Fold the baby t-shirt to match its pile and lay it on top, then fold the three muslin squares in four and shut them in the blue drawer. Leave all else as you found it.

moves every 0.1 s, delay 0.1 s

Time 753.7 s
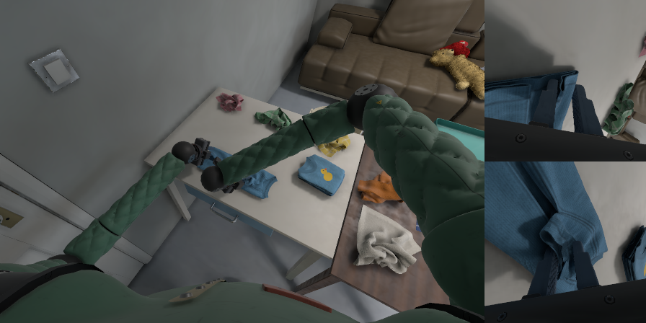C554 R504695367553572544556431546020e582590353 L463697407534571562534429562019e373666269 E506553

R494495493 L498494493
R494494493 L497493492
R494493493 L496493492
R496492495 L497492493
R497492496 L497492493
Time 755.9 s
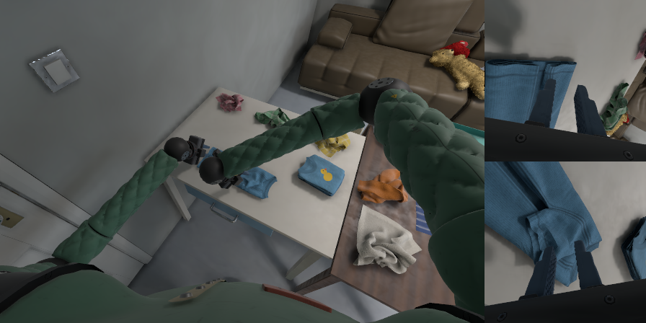C554 R502685364547579540566438543024e588586353 L459689401532575558531434568024e369664266 E506553

R506486503498506510506 L499489495493495500505
R508486506498507512500 L499488495492494499500
R507491506498507511500 L499493494492494499500
R505495507498508511500 L498495494492493498500
R502498508497509510503 L497498494493492498503
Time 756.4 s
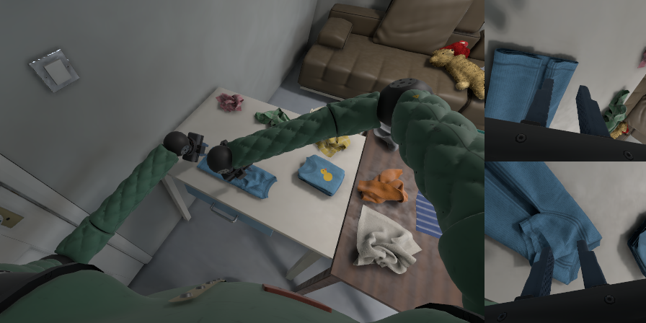C554 R504681367537587533580452537030e601585350 L458685399529581551523442578029e370664269 E506553

R501499511497510510500 L496499494493492498500
R499499514497510510500 L497499493493491497500
R499500515496511511500 L498498493493490497500e515509501
R497500517496512511503 L498499492492488497500
R496499519496513511500 L497499493492487497500
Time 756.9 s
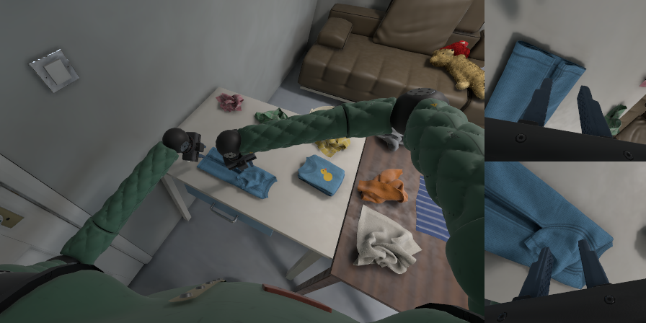C554 R504681374525595521593471523036e609590345 L456685396525586545506453588032e376668268 E506553

R494499519495513511500 L497499493492487496504
R493500521494514510500 L495499493492486496500
R492500521494514509500 L496500492492486496500
R490501521494514509500 L497500492493486497500
R490500521494513508503 L497499493493486497505
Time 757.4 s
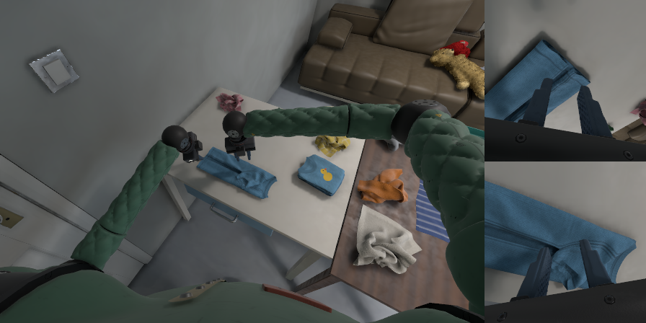C554 R500681384512599507599488502036e610595343 L454685392522590538482466592032e381671266 E506553

R490500521494513507500e487509502 L497499493493485497500
R489501520494513507500 L496499493493485497500
R488500520495512506500 L497500493493485497500
R488501517495511504500 L497500493493485497500e521508501
R487500516495510504500 L497500494494485498500e522507501
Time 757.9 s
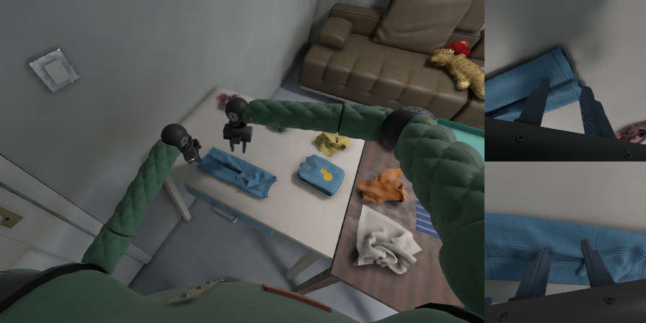C554 R494682397499600494597500477039e603600344 L451686389517594530454481586037e391675264 E506553

R488501513496509503500 L498500494494486498500
R488501512497507502500 L498499495495487498500
R487501509498505501500 L499500496495488499503
R487501508499505501500 L499500496496489499500
R486502506499504501500 L499500497496489499500
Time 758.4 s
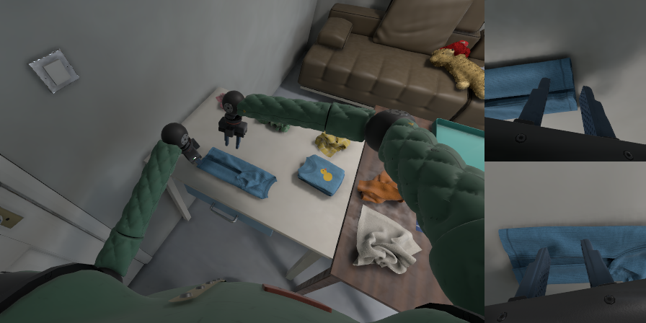C554 R487684404494599487593501464039e595603345 L450687386514596525433491574038e399679263 E506553

R485503505499504500500 L499500497496490500500
R484504504500503500500 L500500498497492500500
R482505503500503500500 L501501499497493500500
R482506502499503500500 L502502500497493500500
R481506502499503500500 L502502502497494500500
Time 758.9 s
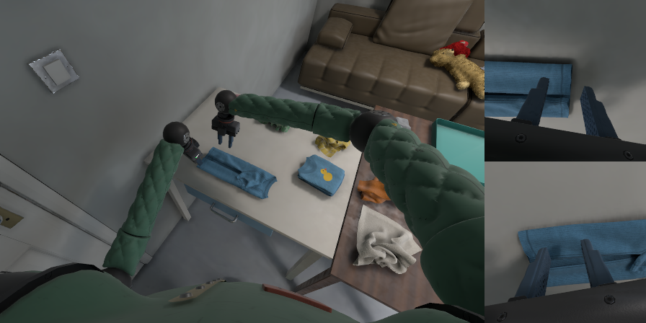C554 R479687407493599486591501458039e587605346 L450688386512597521423496564040e403680263 E506553

R483507502500503500500 L503503502498494500500
R483506502500503500500 L503504503498494500500
R484505501 L503505504498494500500
R485505500500502500500 L503505504498495500500
R486505500500502500500 L504505504498495500500
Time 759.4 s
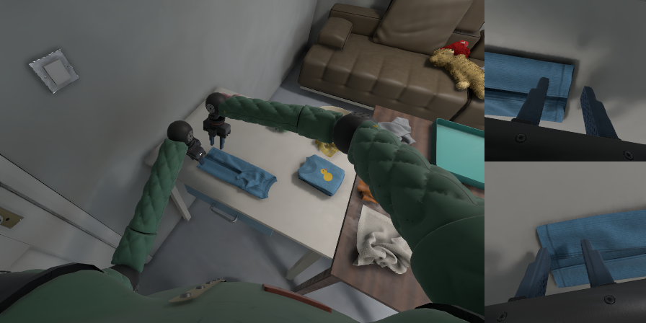C554 R469691408492599485589500454039e576608347 L451691388510598517416499555040e408681265 E506553

R488504500 L504504504499496500500
R491503500500501500500 L503503503499497500500
R494502499 L502502501499498500500
R496501499500501500500 L501501501
L501499500500499500500
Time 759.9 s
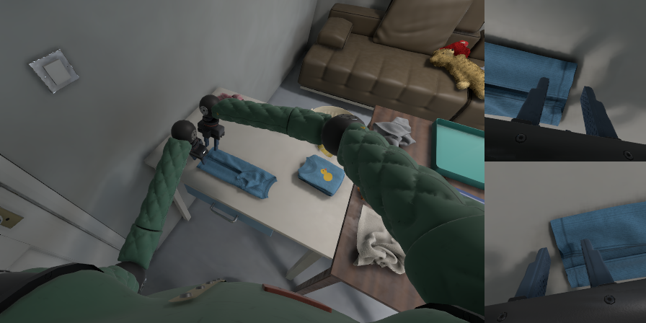C554 R463694409492599485588500452039e569609347 L452694390509598515413500549040e412681267 E506553

hold
hold
hold
hold
R501500499 L500500499
R501501498499500500500 L500502499
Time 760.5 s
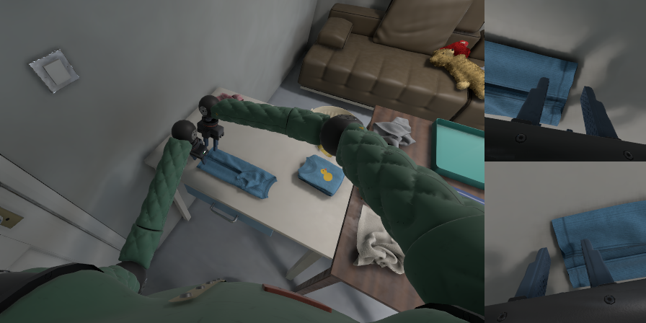C554 R463694409492599485587500451039e569609347 L452694390509598515412501548040e412681267 E506553

R501504498499500499500 L501505499499500499500
R500506498499500498500 L501507499499500498500
R500508498499499498500 L501508500499500498500
R500509498499499498500 L501509500499500498500
R501509499499500498500 L502509500499501497500
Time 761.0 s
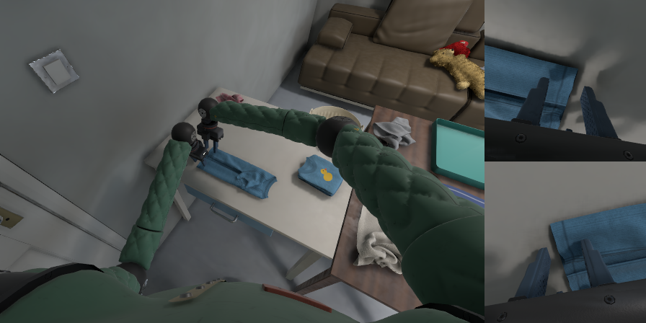C554 R462698408495598483588497452039e566610347 L452698390511598514412504548040e413681267 E506553

R500507499499500498500 L502508499
R501505499 L501505499499500499500
R500503498500500499500 L501503499499500499500
hold
hold
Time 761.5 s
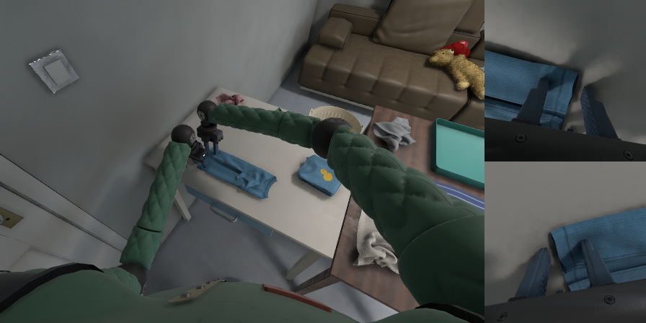C554 R462701409498598482587493452039e562611347 L452701391515598512413507549040e413682266 E506553

hold
R502501498500500500495 L502501499500500500494
R503501498500500500490 L503501498500500500488
R503501497 L504501498
R503501497500500501490 L504501498500500500488
R504501497500500501490 L503501498e506501502
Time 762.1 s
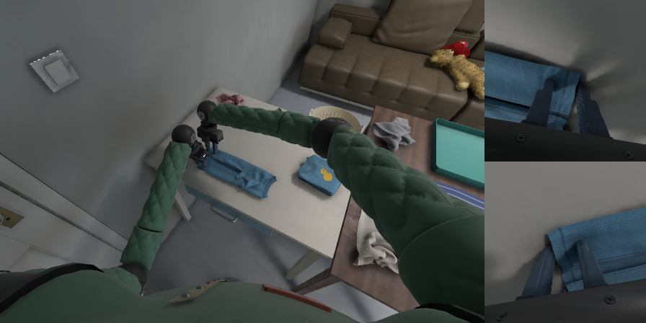C554 R463701409498598481587493452029e562611347 L453701390515598511413508549028e414682267 E506553

R503502497500500500497 L503501498501500501490
R503502497500500500500 L503501498
R503502497500500500493 L502501498500500500497
R504502497 L503501498
R504502497500500501497 L503502498500499500496
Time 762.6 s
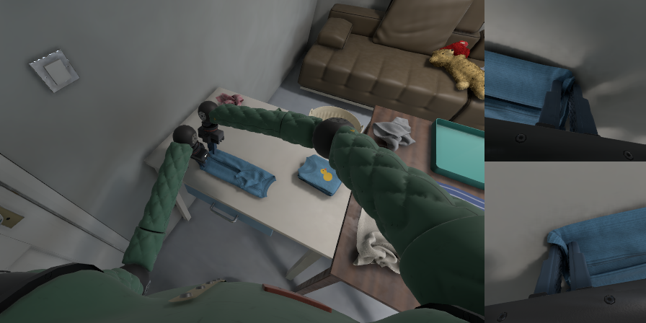C554 R464701408498598481587493452010e564611347 L454701390515598512413507549011e415682266 E506553

R504502497 L503501497
R504502497 L503501497500500501500
R505502497 L503502497
R505502497 L503502497
hold
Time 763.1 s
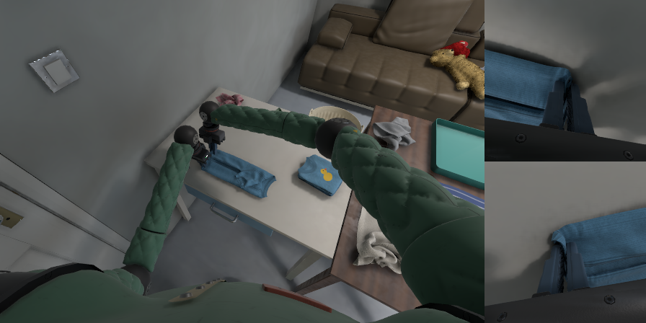C554 R465701407497598481588493452006e566612347 L455701389515598512413507549006e416682265 E506553

hold
hold
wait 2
R502497498501500500500 L502496499501500501500
R503492497501500501500 L502491498
R503488497501500502500 L502488498502500502500
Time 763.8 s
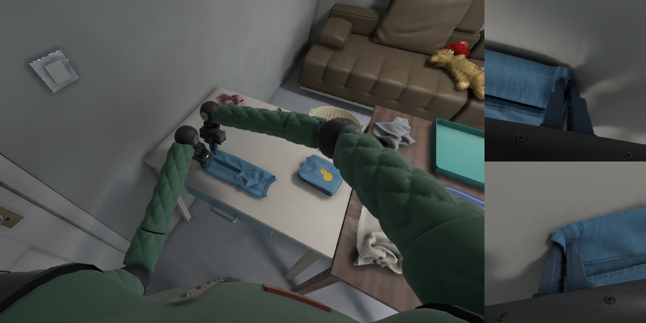C554 R466700407497598482588494452005e567611347 L456700389514598512413506549006e416682265 E506553

R502486498502501503500 L502486498502500503500
R502485498502501503500 L502485497502499503500
R503485497502500503500 L502485497502499502500
R504484497501500503495 L503485497502500502500
R505485497501500503500 L505485497502500503500
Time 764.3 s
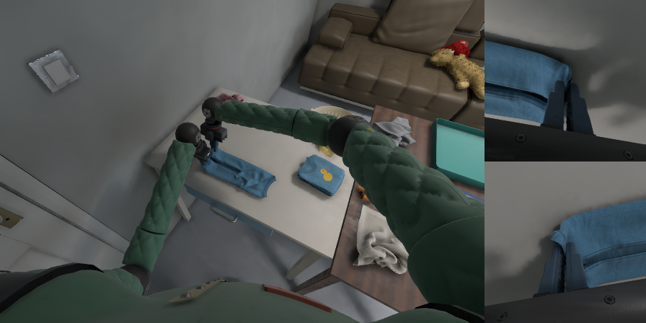C554 R467693406492599485587500451004e575609347 L457693388510598516412501548005e415682266 E506553

R506484496502500504500 L506483497503500503500
R507484495502500504500 L507484496503500503500
R508484495502501504500 L508484494503499504500
R508483494502501504500 L509483493503499504500
R511483493502500504500 L511483493502500503500
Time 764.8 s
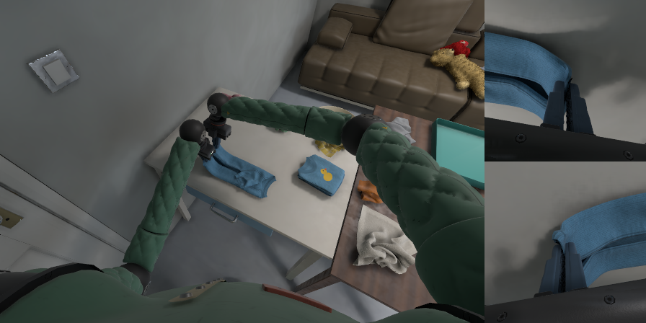C554 R470685404485598489587508451003e585608346 L460685385503598521412493547005e415682266 E506553

R512483492502500504500 L512483493502500503500
R513484492502500504500 L513484492503500504500
R514484492502500504500 L514485492503499504500
R515485491502501504500 L515485491503499504500
R517485490502501505500 L517485490503500504500
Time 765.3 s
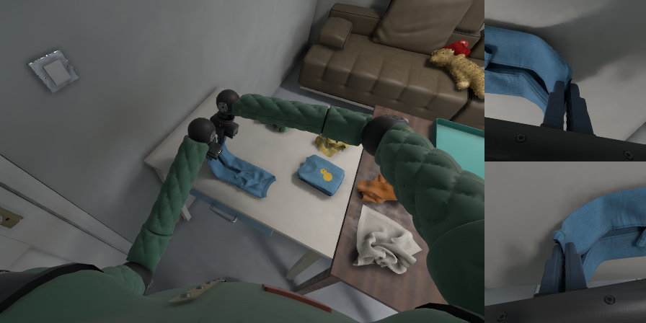C554 R476678400479597492586515451003e595606344 L466678382498597526412486546005e416682268 E506553

R518486489502500505500 L518486489503500504500
R519487488502500505500 L519487489503499504500
R519489488502501504500 L520489488503499504500
R520491488503501504500 L520490488503500504500
R521492488503500505500 L521491487503500505500
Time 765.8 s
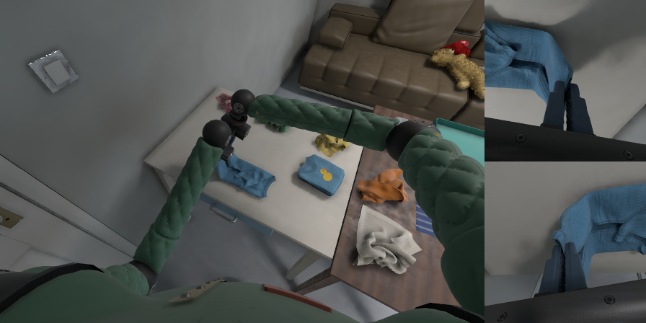C554 R486671394470595497583525451003e613606337 L477671376489594532414476544005e420682269 E506553

R522493487502500505500 L521493487502499505500
R522494487502500505500 L522495487502499504500
R522496487502501505500 L522496487503500504500
R522498486503501505500 L522498486503500505500
R521499486503500505500 L521499486502499505500e520502499
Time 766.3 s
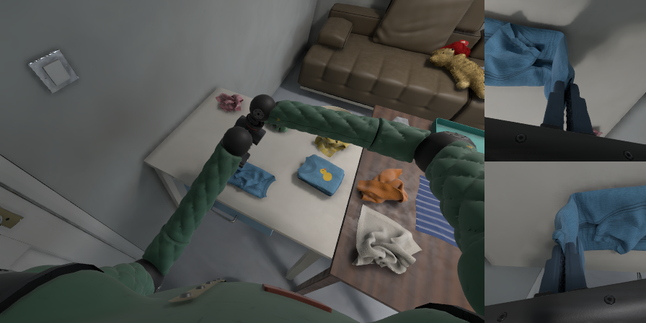C554 R497669388462593501581533451003e626607329 L487669371482592536416467542005e424682270 E506553

R521500487503500505500 L521500487502499504500e527504492
R520502488502501504500 L521502488502499504500e527504490
R521504487502501504500 L521504487502500505500e523503492
R519504488502500505500 L519505488503500505500e519502493
R518506488502500505500 L518506488503499505500e522503488
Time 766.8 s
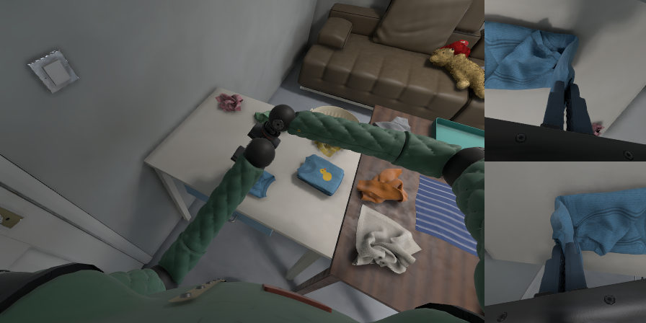C554 R508671382455589506577542452003e640609318 L498670364474588539418458540005e434684266 E506553

R517508488503500505500 L517507488502499504500e528503482
R516508489503500504500 L517509489502499504500e530502479
R516509490502501504500 L516509490502499504500e530501478
R514510491502501504500 L514510491502500505500e529501477
R513512491502501505500 L513511491502500505500e529500477
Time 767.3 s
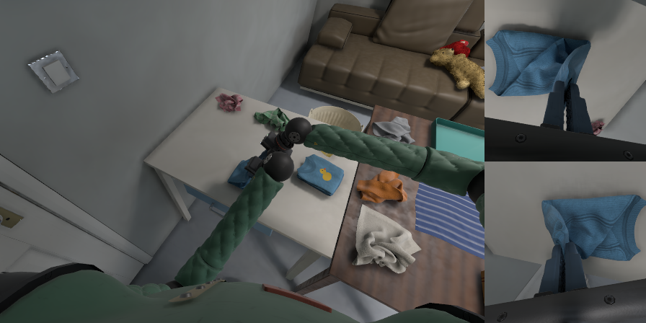C554 R518676376447584510573551454003e651611304 L508676359465584542422449537005e450686252 E506553

R512511493503500504500 L511512492502499504500e526499479
R510512493503500504500 L510512492502499504500e517499487
R509513493502500504500 L509512493502499504500e508499495
R507513494502501504500 L508512495502500504500
R507512495502501503500 L507512495501500504500
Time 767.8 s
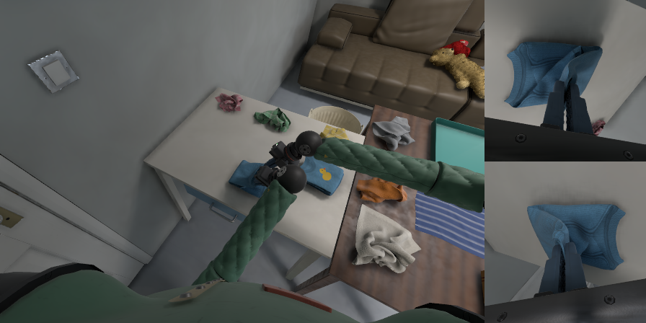C554 R523683373441579514568558456003e656614295 L513683356458579545426442534005e456686245 E506553

R506512495502500503500 L505513495501499504500
R505511496502500504500e503503492 L505512496501499503500
R503511496502501504500 L504512496502500503500
R503511497502501503500 L503511497501500503500
R502511497502500503500 L501511497501499503500
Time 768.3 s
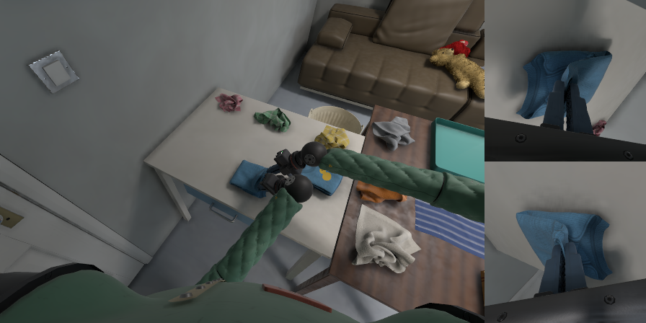C554 R526690372436575517564564457003e658616290 L516690354452575546430436532005e456686244 E506553

R501510498 L501509498501499502500e506500498
R500509498501500502500 L500509498501500502500e509499494
R500508498501501502500 L500508499501500502500
R500507499502501502500 L500507499501500502500
R499504499 L499504499
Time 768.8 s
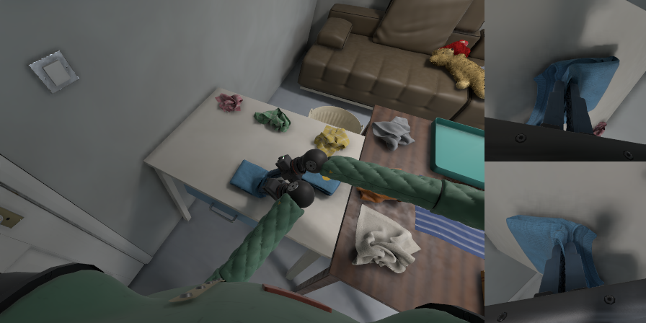C554 R527696371433572519561567459003e658619287 L517695353449572547432433530005e457686242 E506553

hold
hold
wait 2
L499499499
R497498500 L498499499
hold
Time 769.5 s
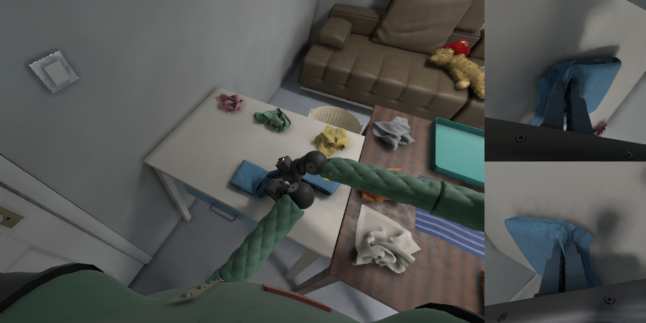C554 R527696371433572519561568459003e658619287 L517696353449572547433433530005e457686241 E506553

hold
R499498499500500501500
hold
hold
R499499499
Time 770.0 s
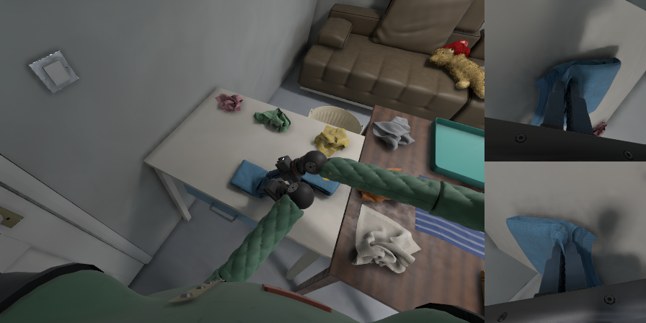C554 R526696371433571519560568459003e658619287 L517696353449572547433433530005e457686241 E506553

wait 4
R499498499500500500512 L499499499500500501511
hold
R499499499
hold
hold
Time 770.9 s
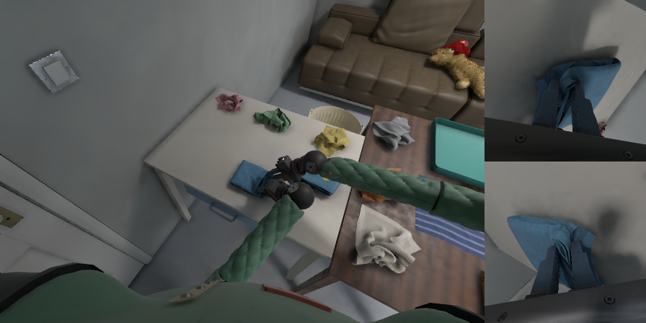C554 R526696371433571519560568459015e658620287 L516696353448572547433432530016e457686241 E506553

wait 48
L500498499
R501498498 L501498499
R503498497 L503499498
R505498496 L505499496e500500509
R506499495 L506498495e499500510
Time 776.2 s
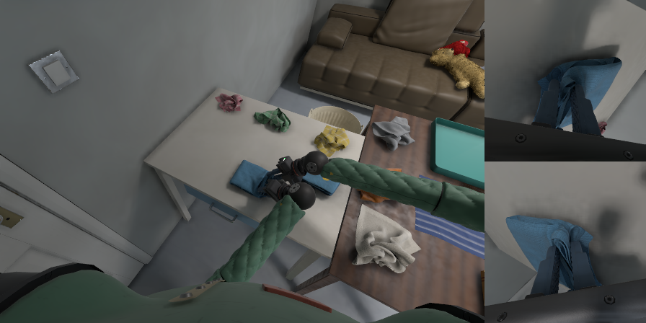C554 R528696371433571519560568459015e659619286 L518696353448572547433432530016e458686241 E506553

R507499494 L507498495e503500507
R507498494 L508499494e505499506
R508498494 L508499494e502499509
R508498494 L508498494e502499509
R507498494 L507498495e505499506
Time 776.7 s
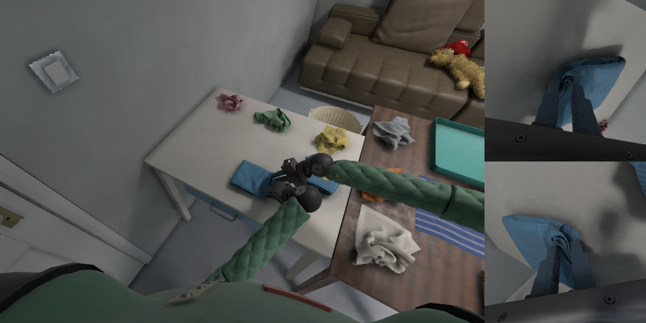C554 R533696368433571519560568459015e662617282 L522696350448571547433432530016e457686245 E506553

R505498496 L506498496
R504498497500500499503 L504498497
R502495498 L502496497500500499500e504499505
R501490498499500498505 L501491498499500498505e500500510
R500486498498499497500 L500486499498500496500e500499511
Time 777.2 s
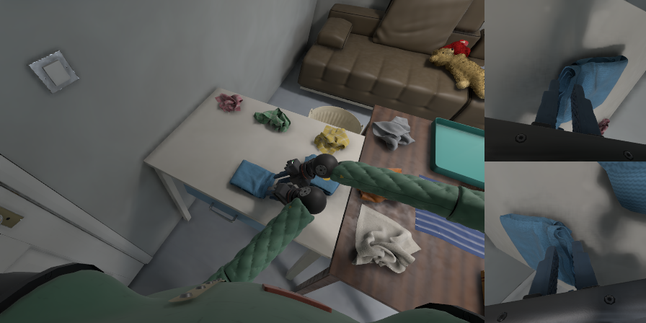C554 R535694367434572519561567458021e664615281 L525694349449573546432433531016e457685246 E506553

R499481499498499495500 L499481499498500495500
R499483499498500496500 L500483499498500496500
R499491499499500498500
hold
R499499499
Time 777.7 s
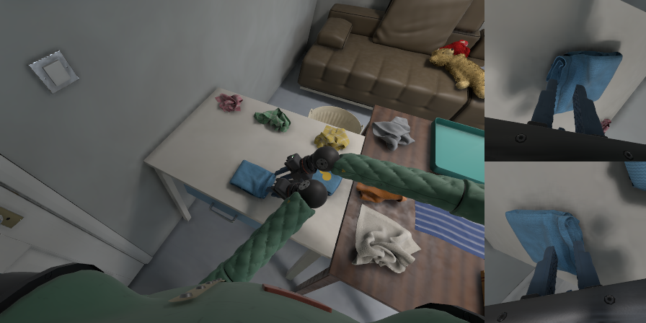C554 R535689367437576516565563457021e665612283 L525689349453576544429437532021e459685247 E506553

hold
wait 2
R499498499500500499503 L498498499500500499504
R499493499499500497500 L499493499499500497500e500500507
R498489499497499495506 L499489499497501495507e499500511
R496490501497499494500 L497490501496501494500e500500508
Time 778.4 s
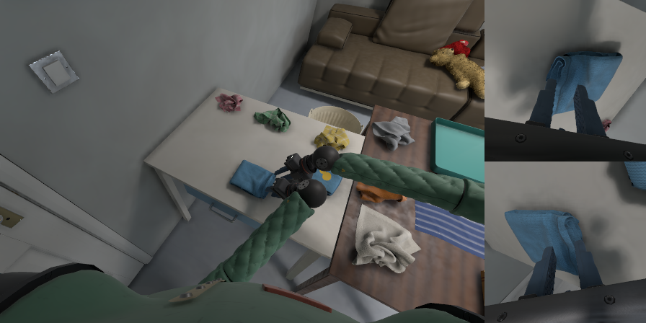C554 R535688367438577516566562457024e664612284 L525688349454577544428439533025e458685248 E506553

R494493503496499493504 L494494502496501493505
R491496504496499492500 L491496504496501492500
R487496507496499492504e484497527 L487496506496501492504
R483496509495499491500 L484496509496501491500e506499493
R481496511495499491505 L481497510496501491504e507499493
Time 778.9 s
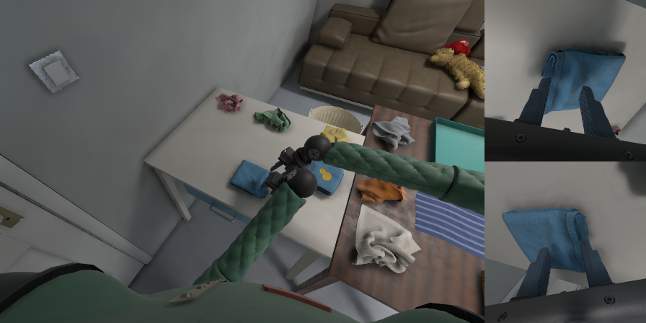C554 R531685369450586508574548454036e657610297 L521685351467586538421453539037e457685246 E506553

R479496512495499491500 L479497511495500491500
R478497512495499490503 L477497512496501491503
R476497513495499490500 L477498513496501491500
R476498513495499491500 L476498512496501491503
R477497512495499492500 L477497512495501491500
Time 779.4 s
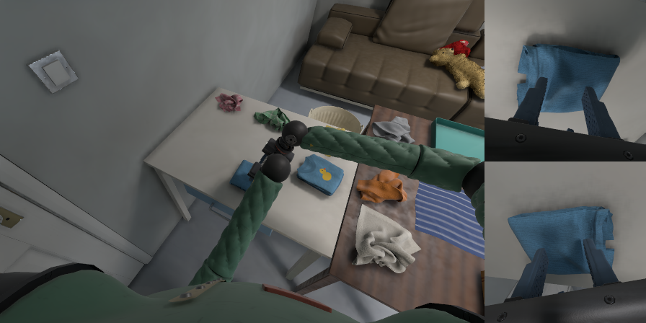C554 R520684376465594499582530451045e642610314 L510684358483594531415470544047e456686245 E506553

R479497511495499492503 L479498511496501492500
R481498510496499492500 L481498510496501492500
R482499509496499492500 L482499508496501493500
R484500508497500493500 L484500507497500493500
R485501507497500493500 L486501507497500493500
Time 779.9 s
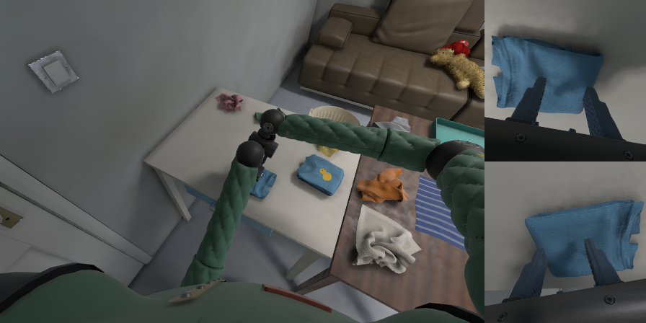C554 R511684381477597490586515451048e630609325 L501684363496597524413485547047e456686246 E506553

R486503506497499493500 L486503507497501494500
R486504507497499494500 L486505507496501494500
R486506506497499494500 L486507506496501494500
R487507505497499494500 L487507506497500494500
R488507504497500494500 L488506505498500495500
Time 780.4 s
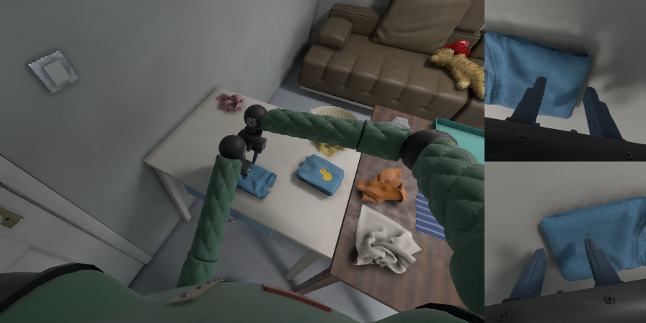C554 R503687386490598484588501452048e615609335 L494687367509598516413500548047e455686248 E506553

R490506504498500495500 L490505504498501496500
R493504503499500497500 L493504502499501497500
R496502501499500498500 L496503501499500498500
R498500500
L499499500
